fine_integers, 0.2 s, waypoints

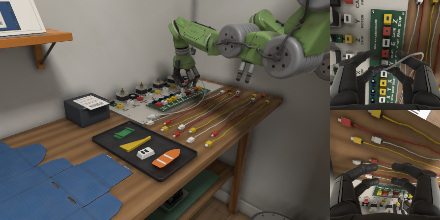R 403 -185 88, 12 12 -99, -34 94 7, 26, tips 18 -21 130, 18 21 130, -18 21 131, -18 -21 131. L 599 -36 67, 3 -27 -96, -100 -4 -2, 48, tips 18 31 147, 18 -33 147, -18 -11 143, -18 7 141. Base. Camera -28 831 416, 60 -69 -41, -75 -66 1
40278,-18493,8812,-5111,29570,1455,2619,1841,-2095,13006,1842,2124,13048,-1842,2115,13063,-1842,-2084,13059,59856,-3643,6689,21256,-20491,3152,4797,1840,3112,14668,1842,-3286,14659,-1842,-1092,14264,-1842,670,14142,0,0,0

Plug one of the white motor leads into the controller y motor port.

40331,-18504,8795,-5110,29573,1460,2616,1841,-2044,12998,1842,2166,13045,-1842,2060,13069,-1842,-2106,13070,59438,-3748,5091,21284,-20517,3233,4709,1840,3073,14686,1842,-3299,14665,-1842,-545,14082,-1842,210,14027,15,-43,0
